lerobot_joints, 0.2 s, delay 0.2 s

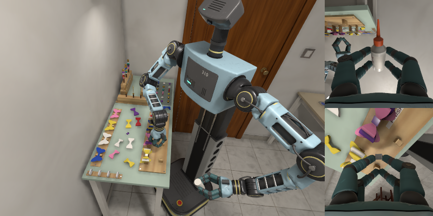R joints 25 29 -74 113 -148 92 75, 278 -56 113, 0 -1 -100, -100 1 0, 13, tips 18 -14 131, 19 15 131, -19 7 130, -19 -6 130. L joints 17 86 -103 107 -124 -56 75, 255 290 168, 71 -64 -31, 67 74 0, 27, tips 19 21 131, 19 -23 131, -19 -22 131, -19 21 131. Torso joints 888. Base. Camera 663 492 963, -45 -62 -65, -84 54 7
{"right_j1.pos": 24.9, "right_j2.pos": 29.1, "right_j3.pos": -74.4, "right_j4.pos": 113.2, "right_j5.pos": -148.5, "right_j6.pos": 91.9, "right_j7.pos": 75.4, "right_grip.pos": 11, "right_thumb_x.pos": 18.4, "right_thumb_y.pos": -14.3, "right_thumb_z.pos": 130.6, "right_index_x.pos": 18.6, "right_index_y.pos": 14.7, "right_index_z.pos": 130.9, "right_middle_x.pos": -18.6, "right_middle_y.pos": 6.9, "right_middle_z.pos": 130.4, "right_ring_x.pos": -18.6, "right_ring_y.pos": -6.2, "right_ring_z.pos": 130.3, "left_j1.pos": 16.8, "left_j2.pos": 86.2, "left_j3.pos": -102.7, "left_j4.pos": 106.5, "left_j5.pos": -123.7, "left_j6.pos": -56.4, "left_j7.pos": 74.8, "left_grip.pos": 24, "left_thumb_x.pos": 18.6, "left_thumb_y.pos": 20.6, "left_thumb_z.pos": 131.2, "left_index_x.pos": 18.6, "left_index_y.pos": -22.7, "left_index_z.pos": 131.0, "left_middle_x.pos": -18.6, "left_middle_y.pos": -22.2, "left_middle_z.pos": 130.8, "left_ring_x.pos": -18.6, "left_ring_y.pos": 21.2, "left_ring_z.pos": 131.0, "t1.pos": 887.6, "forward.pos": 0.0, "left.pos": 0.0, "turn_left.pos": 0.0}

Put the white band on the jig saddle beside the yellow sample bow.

{"right_j1.pos": 28.0, "right_j2.pos": 12.2, "right_j3.pos": -78.0, "right_j4.pos": 91.7, "right_j5.pos": -150.4, "right_j6.pos": 86.4, "right_j7.pos": 108.5, "right_grip.pos": 0, "right_thumb_x.pos": 18.4, "right_thumb_y.pos": -11.6, "right_thumb_z.pos": 129.8, "right_index_x.pos": 18.6, "right_index_y.pos": 10.1, "right_index_z.pos": 129.4, "right_middle_x.pos": -18.6, "right_middle_y.pos": 3.7, "right_middle_z.pos": 129.0, "right_ring_x.pos": -18.6, "right_ring_y.pos": -3.0, "right_ring_z.pos": 128.9, "left_j1.pos": 16.8, "left_j2.pos": 86.2, "left_j3.pos": -102.7, "left_j4.pos": 106.7, "left_j5.pos": -123.6, "left_j6.pos": -56.5, "left_j7.pos": 74.5, "left_grip.pos": 11, "left_thumb_x.pos": 18.6, "left_thumb_y.pos": 15.4, "left_thumb_z.pos": 129.7, "left_index_x.pos": 18.6, "left_index_y.pos": -14.8, "left_index_z.pos": 129.0, "left_middle_x.pos": -18.6, "left_middle_y.pos": -15.7, "left_middle_z.pos": 129.5, "left_ring_x.pos": -18.6, "left_ring_y.pos": 15.2, "left_ring_z.pos": 129.5, "t1.pos": 888.0, "forward.pos": 0.0, "left.pos": 0.0, "turn_left.pos": 0.0}
